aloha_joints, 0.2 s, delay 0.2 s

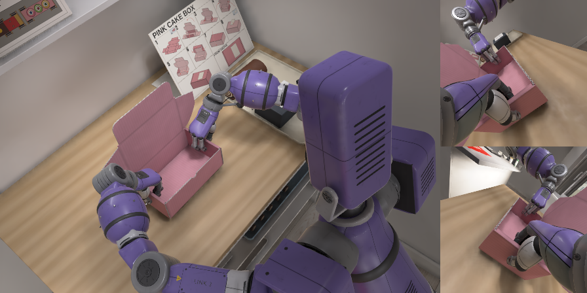R joints 91 31 -63 60 102 -77 -69, 582 -125 68, 0 3 -100, 1 100 3, 5, tips 16 37 124, 23 57 124, 6 57 124, -11 44 56. L joints 92 28 -64 59 97 -79 -66, 583 121 60, -2 5 -100, 0 100 5, 5, tips 15 -34 125, 22 -53 124, 7 -53 124, -10 -43 55. Torso joints 449. Base. Camera 0 474 1178, 39 -45 -80, -78 -63 -2
[1.604, 0.493, -1.117, 1.032, 1.695, -1.374, -1.159, 0.05, 0.015, -0.034, 0.125, 0.022, -0.053, 0.124, 0.007, -0.053, 0.124, -0.010, -0.043, 0.055, 1.592, 0.541, -1.105, 1.056, 1.781, -1.341, -1.198, 0.05, 0.016, 0.037, 0.124, 0.023, 0.057, 0.124, 0.006, 0.057, 0.124, -0.011, 0.044, 0.056, 0.449, 0.000, 0.000, 0.000]

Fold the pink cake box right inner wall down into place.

[1.604, 0.491, -1.118, 1.034, 1.693, -1.371, -1.154, 0.00, 0.017, -0.054, 0.118, 0.021, -0.048, 0.121, 0.006, -0.047, 0.120, -0.010, -0.043, 0.056, 1.590, 0.544, -1.104, 1.056, 1.783, -1.340, -1.202, 0.00, 0.017, 0.052, 0.118, 0.022, 0.051, 0.123, 0.006, 0.051, 0.121, -0.011, 0.044, 0.056, 0.449, 0.003, -0.017, -0.015]
